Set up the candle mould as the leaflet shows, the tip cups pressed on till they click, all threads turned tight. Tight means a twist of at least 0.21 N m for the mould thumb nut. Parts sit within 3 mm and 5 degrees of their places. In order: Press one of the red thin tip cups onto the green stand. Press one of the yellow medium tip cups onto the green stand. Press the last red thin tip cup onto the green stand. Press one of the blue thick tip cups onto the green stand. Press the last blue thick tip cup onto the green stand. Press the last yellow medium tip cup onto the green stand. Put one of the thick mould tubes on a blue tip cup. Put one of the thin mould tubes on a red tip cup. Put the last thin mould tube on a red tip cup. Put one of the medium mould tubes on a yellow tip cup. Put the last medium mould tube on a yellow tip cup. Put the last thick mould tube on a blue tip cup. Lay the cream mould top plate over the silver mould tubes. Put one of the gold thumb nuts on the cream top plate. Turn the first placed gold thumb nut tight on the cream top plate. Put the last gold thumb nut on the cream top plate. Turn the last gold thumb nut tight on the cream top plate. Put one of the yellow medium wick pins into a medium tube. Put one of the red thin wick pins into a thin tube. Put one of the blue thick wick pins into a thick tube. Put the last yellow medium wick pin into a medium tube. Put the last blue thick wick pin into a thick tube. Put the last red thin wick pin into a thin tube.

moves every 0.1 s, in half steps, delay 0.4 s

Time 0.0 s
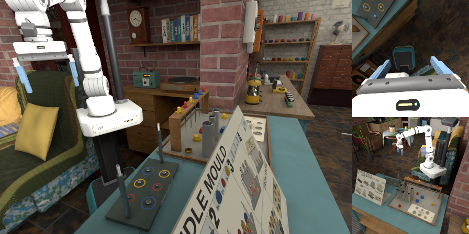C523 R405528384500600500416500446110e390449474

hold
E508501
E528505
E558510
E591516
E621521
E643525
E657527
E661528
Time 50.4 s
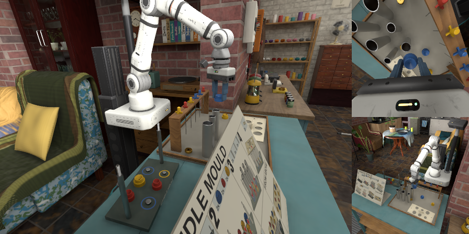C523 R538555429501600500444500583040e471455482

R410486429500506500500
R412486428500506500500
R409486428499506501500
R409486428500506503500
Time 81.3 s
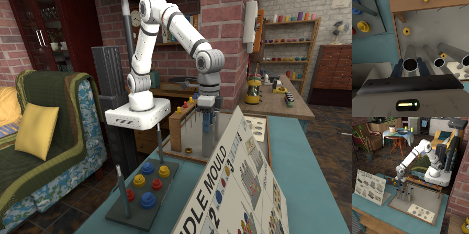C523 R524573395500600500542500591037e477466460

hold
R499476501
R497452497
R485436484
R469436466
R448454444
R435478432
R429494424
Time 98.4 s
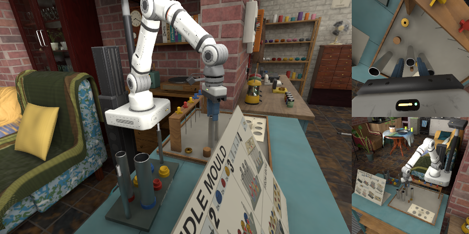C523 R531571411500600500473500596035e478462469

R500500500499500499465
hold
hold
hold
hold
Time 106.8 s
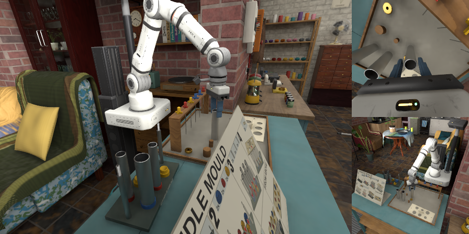C523 R538573426500600500473500596041e480460476

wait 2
R500474500
R497444497
R490414491
R481404477
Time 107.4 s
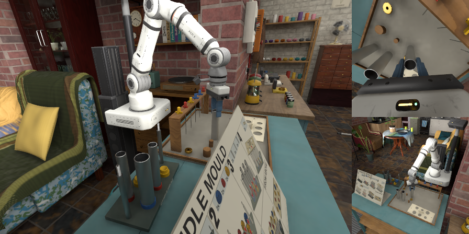C523 R538573426500600500473500596031e480460476

R464416451
R449438429
R437456415
R435464411
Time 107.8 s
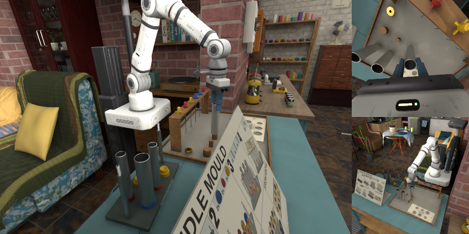C523 R537560425500600500473500596031e474457479

R432468414
R430470414
R427468417
R424468420
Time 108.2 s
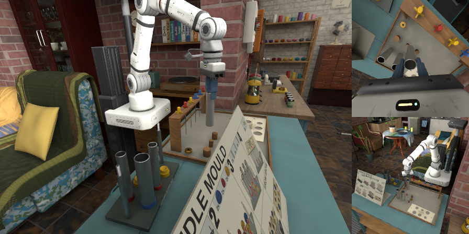C523 R526547410500600501473500596031e469456475

R420468424
R417468427
R413466432
R409468436
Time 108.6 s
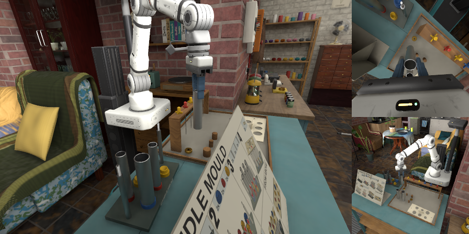C523 R512541392500600501473500596031e465458468

R408470440
R407474442
R405492443
R410516445
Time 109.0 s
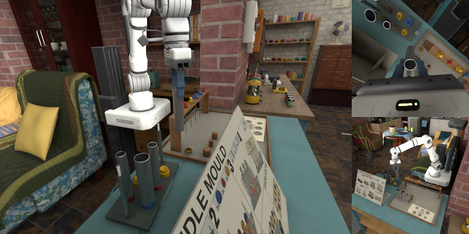C523 R494534377500600501473500596031e459460462

R429552457
R452584470
R475606486
R490608493
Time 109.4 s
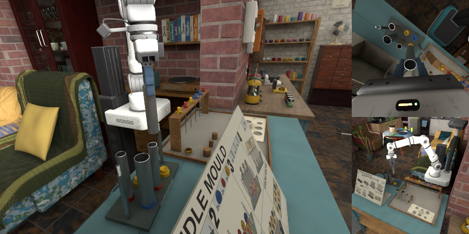C523 R474531365500600501473500596031e453463454

R499592499
R501570501
R501538501
hold
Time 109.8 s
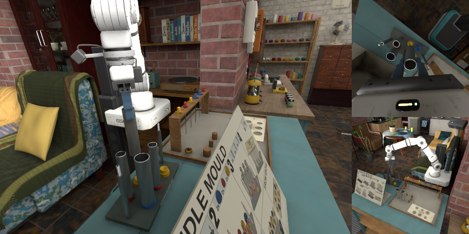C523 R465549359500600501473499596031e452468448

hold
hold
R501510501
R501520501
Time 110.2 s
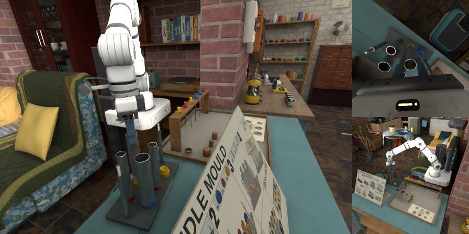C523 R465561359500600500473500596031e452469445

R501524501
R500520500
R500520500
R500520500
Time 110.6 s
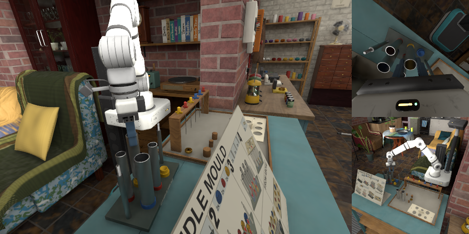C523 R466564359500600500473500596031e452470445

R500514500
hold
R500506500
hold
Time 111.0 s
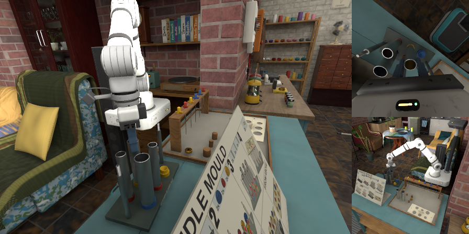C523 R466568359500600500473500596031e452471443

hold
R500502500
R500500500500500500510
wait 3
R500494500
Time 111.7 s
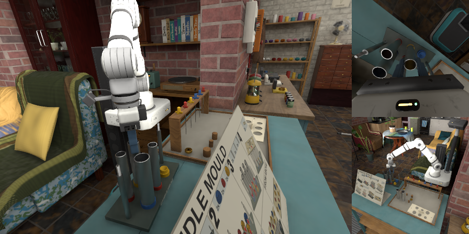C523 R466568360500600500473500596031e452471444

R500474500
R504454504
R526444519
R554448536
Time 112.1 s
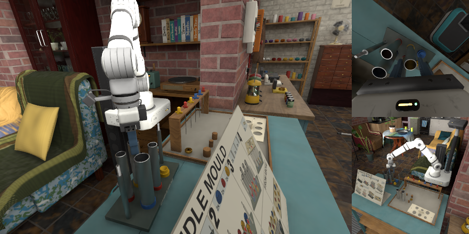C523 R466568360500600500473500596041e452471444

R576464548
R585478556
R590486555
R593486555
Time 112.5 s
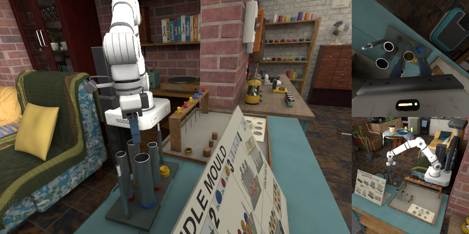C523 R471558363500600500473500596041e454467449

R596486549
R597486542
R599486537501498499500
R600486529
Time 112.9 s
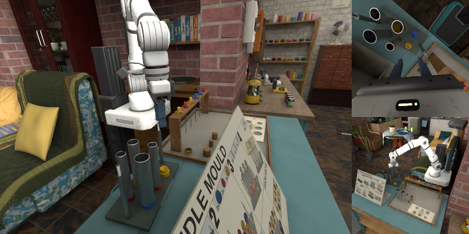C523 R489554375500600500473500596041e460463457

R603486524
R604488517
R605490512
R604500511
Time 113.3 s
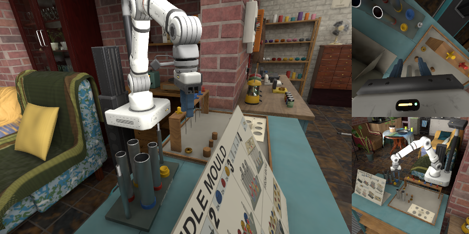C523 R510551383500600500473500596041e468463460

R592526509
R575554506
R545564504
R520556502
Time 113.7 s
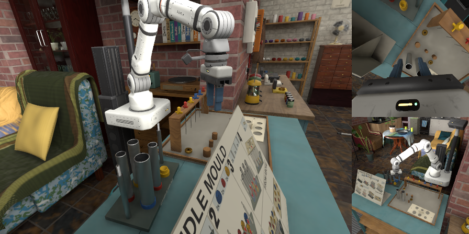C523 R532549386500600500473500596041e478468458

R504532501
hold
hold
hold
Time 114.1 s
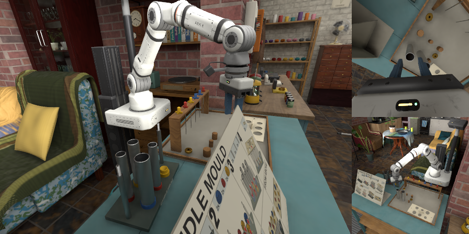C523 R543561387500600500473500596041e486474455

hold
R501516499
R503532500
R503542500
R503540500
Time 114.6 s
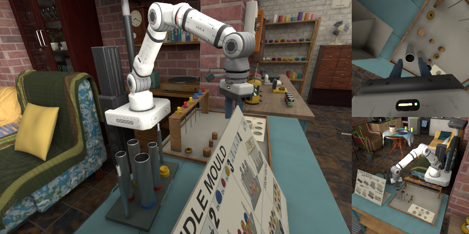C523 R543562387500600500473500596041e486474455

R500534500
R500524500
R500512500
hold
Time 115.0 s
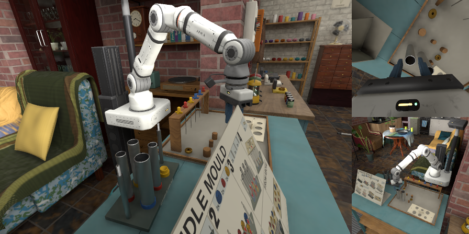C523 R544569387500600500473500596041e488477453

hold
R499498499500500500460
hold
hold
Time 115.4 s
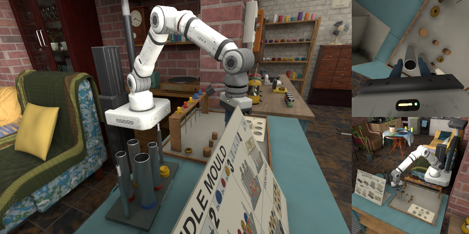C523 R544573387500600500473500596041e488478452

hold
hold
hold
hold
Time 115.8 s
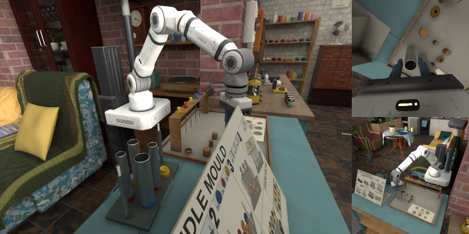C523 R543573386500600500473500596041e488478452

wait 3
R500476500
R499450501
R494422500
R483410498
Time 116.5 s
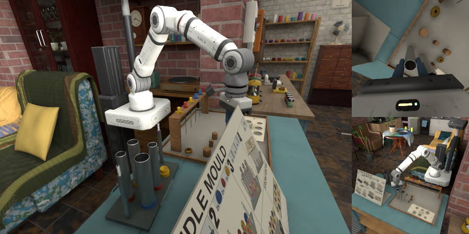C523 R543573386500600500473500596031e488478452

R461412489
R437426483
R417452475
R405478473
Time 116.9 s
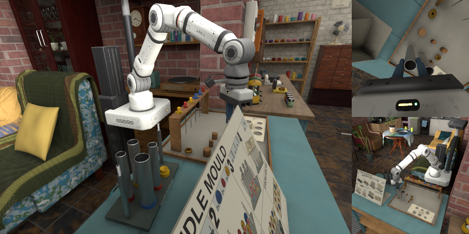C523 R543562386500600500473500596031e485473455

R400496471
R400500471
R400500471
R398502472
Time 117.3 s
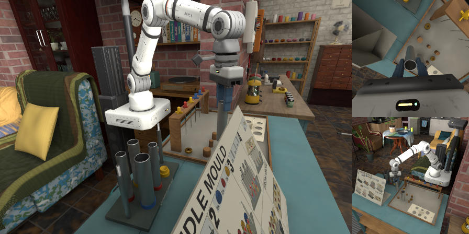C523 R529549382501600500473500596031e476468457

R398504472
R401506472
R410524474499500501500
R424546477
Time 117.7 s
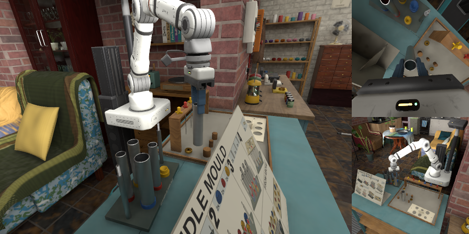C523 R508549376501600500473500596031e466465456

R454556485
R481552494
R497532500
hold
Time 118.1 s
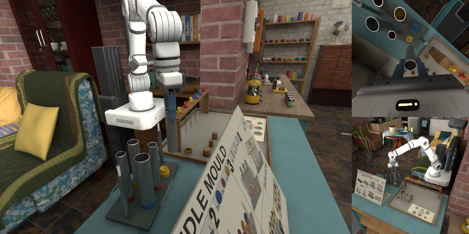C523 R488552371501600500473500596031e459464454

hold
hold
R501508501
R501516501
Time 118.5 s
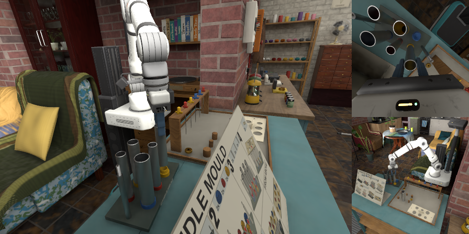C523 R484561369500600500473500596031e459466452

R501520501
R501516501
R500514500
R500514500
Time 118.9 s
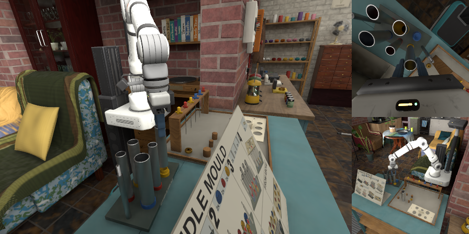C523 R484563369500600500473500596031e459466451

R500518500
R500518500
R500512500
hold
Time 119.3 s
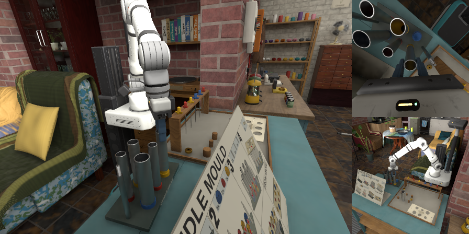C523 R484566369500600500473500596031e460467450

hold
R500502500
R500500500500500500510
hold
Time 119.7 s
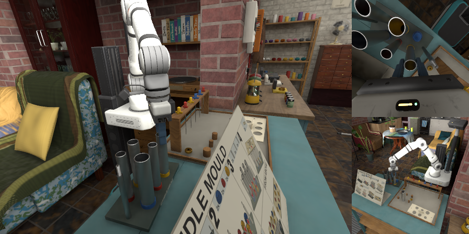C523 R484568369500600500473500596031e460468449

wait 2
R500494500
R500472500
R506452505500500500506
R535448518
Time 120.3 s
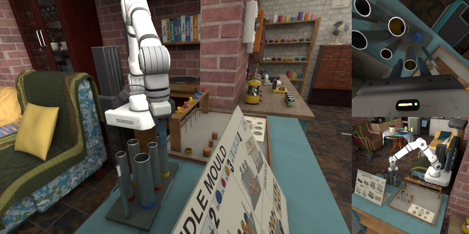C523 R484568369500600500473500596041e460468449

R568460532
R591480543
R597494548
R600502551
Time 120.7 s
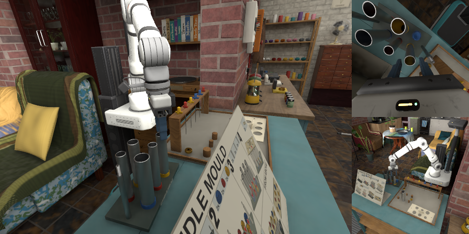C523 R487561371500600500473500596047e460465453

R601502549
R601504549
R601502549
R600502551
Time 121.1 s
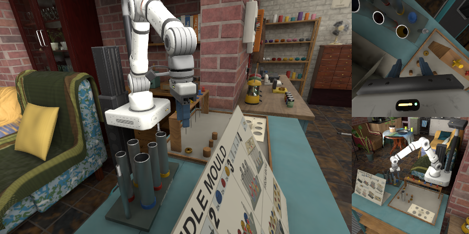C523 R507558380500600500473500596047e468464458

R600502551
R601504549501502499500
R597506548
R575514536
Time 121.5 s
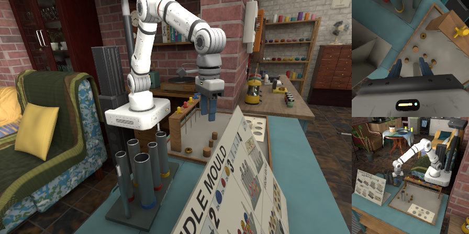C523 R528559391500600500473500596047e476465461

R551520525
R525516512
hold
hold
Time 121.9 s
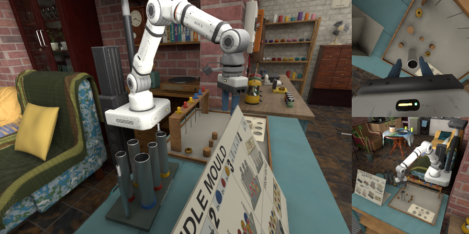C523 R547560401500600500473500596047e486469463

hold
hold
R501516499
R501530499
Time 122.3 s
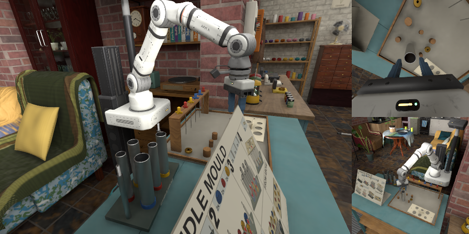C523 R550563402500600500473500596047e488470463

R501540499
R500538500
R499532501
R500524500
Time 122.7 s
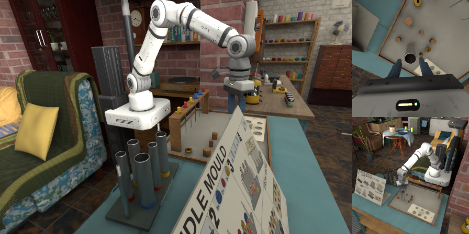C523 R550566402500600500473500596047e489471462

R500512500
hold
hold
R500500500500500500460
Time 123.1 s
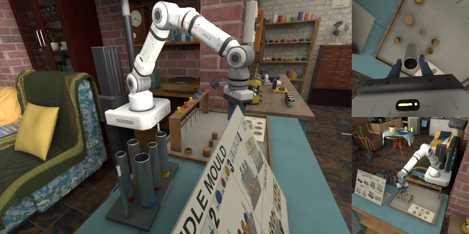C523 R551572402500600500473500596047e490473461

R500500500500500500460
R500500500500500500460
R500498500500500500462
hold
hold
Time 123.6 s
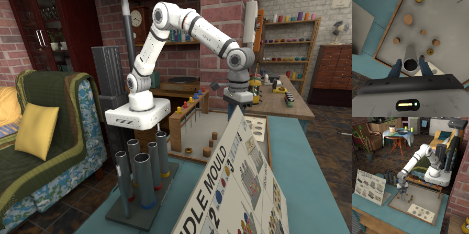C523 R551573402500600500473500596038e490473460

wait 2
R499474501
R497446500
R493414499
R483400495
R463398488
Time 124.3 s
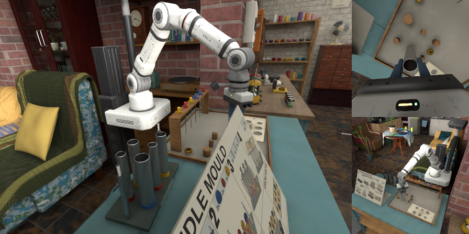C523 R551573402500600500473500596037e490473461

R442408480
R424428474
R411444470
R402456468
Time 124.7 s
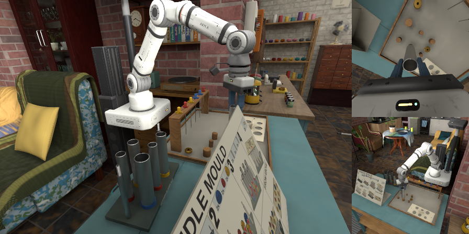C523 R548555401500600500474500596037e484467465

R398460466
R399464465
R399464465
R399462465
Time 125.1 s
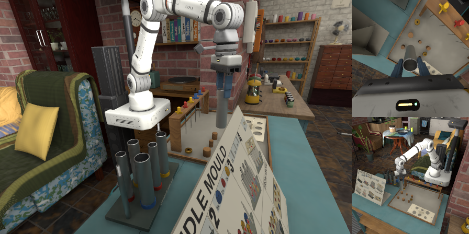C523 R532541395501600500474500596037e473461467

R399462465
R401462466
R401466466
R396472465499500501500
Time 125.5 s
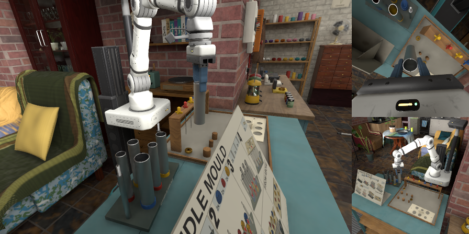C523 R511533388501600500474500596037e464458468

R396484465
R408518467
R424554474
R451586482
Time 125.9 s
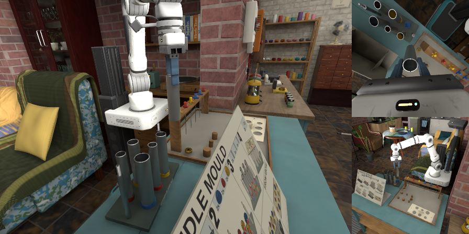C523 R490526381501600500473500596037e456457467

R476602491
R493610496
R499608499
R500590500
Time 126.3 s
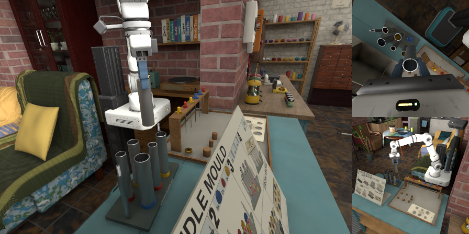C523 R472532374500600500474500596037e452458464

R501566501
R500536500
R500512500
hold
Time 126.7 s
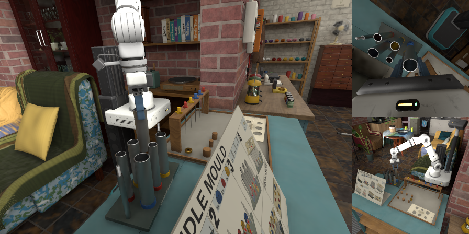C523 R470554374500600500473500596037e453461458

hold
R501508501
R501516501
R501518501
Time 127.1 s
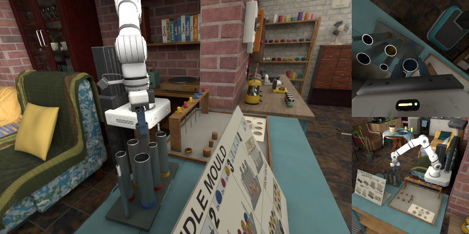C523 R470561374500600500473500596037e453462456

R501516501
R499516501
R500516500
R500516500
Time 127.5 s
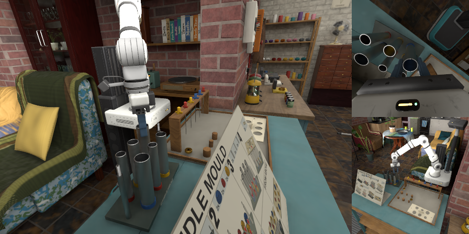C523 R470564374500600500473500596037e453463456

R500516500
R500510500
hold
hold
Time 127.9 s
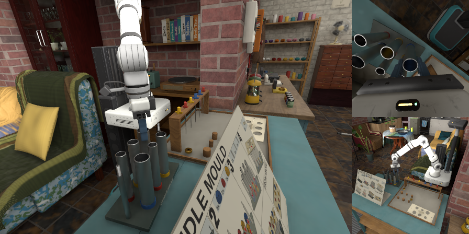C523 R470567374500600500473500596037e453463454

R500500500
R500500500500500500510
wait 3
R500494500
R500474500
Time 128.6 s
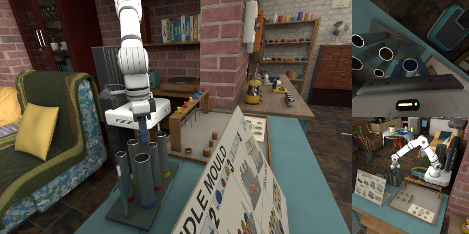C523 R470568374500600500473500596037e454464454

R503450503
R520432513500496500500
R541428526500492500471
R566456541500486500500
